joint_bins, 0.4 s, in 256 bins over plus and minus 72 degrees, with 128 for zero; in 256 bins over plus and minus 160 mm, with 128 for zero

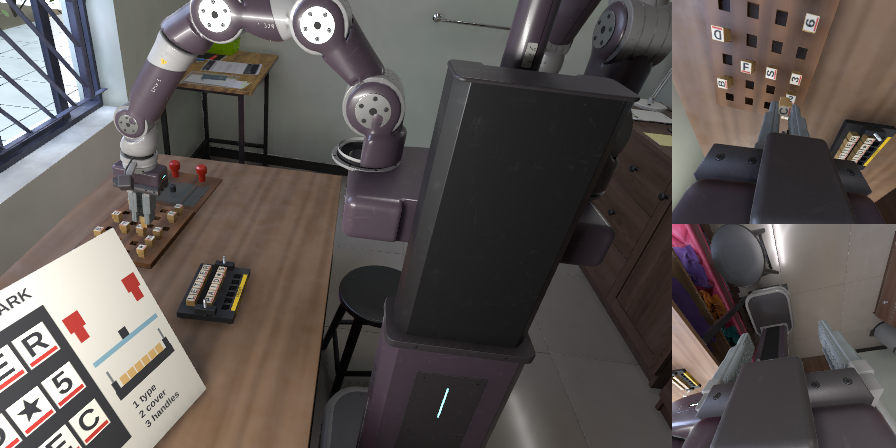R joints -5 -5 22 129 0 34 5, 306 -168 279, 0 0 -100, 0 -100 0, 94. L joints 88 41 39 68 1 29 -92, 77 648 93, 1 7 -100, -5 -100 -7, 16. Torso joints 786. Base. Camera -739 223 661, 84 1 -54, 8 -99 10

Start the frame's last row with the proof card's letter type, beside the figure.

128 128 128 128 128 128 128 255 136 102 146 159 130 107 120 37 128 128 128 128
